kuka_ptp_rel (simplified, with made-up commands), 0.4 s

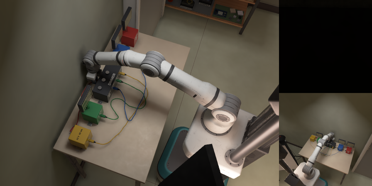R joints -1 67 54 0 58 -10, 785 19 12, 2 0 -100, 20 -98 0, 22. Torso joints 523. Base. Camera 228 683 1416, 18 -44 -88, -90 -43 3

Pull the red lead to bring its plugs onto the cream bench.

PTP_REL {A1 -0.07, A2 0.83, A3 -1.71, A4 -0.48, A5 2.43, A6 0.38}
GRIP(6.7)
